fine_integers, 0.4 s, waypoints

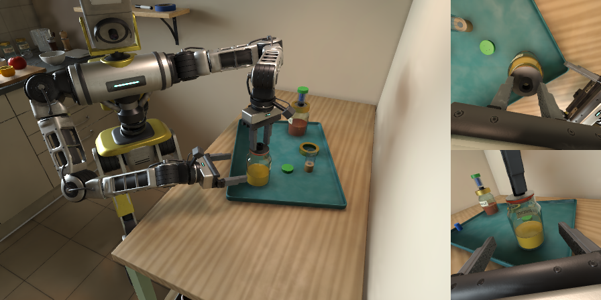R 398 223 86, 10 98 -17, 99 -10 0, 110. L 408 305 155, 0 0 -100, 13 -99 0, 42. Base. Camera 972 -100 616, -73 37 -58, 47 88 -2
39755,22349,8569,-14155,-12779,-11919,11000,40788,30545,15484,31339,1967,-15,4232,0,0,0

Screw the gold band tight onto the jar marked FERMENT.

39750,22349,8548,-14150,-12796,-11914,11000,39978,35515,18981,30924,5432,9,4232,-12,1,4
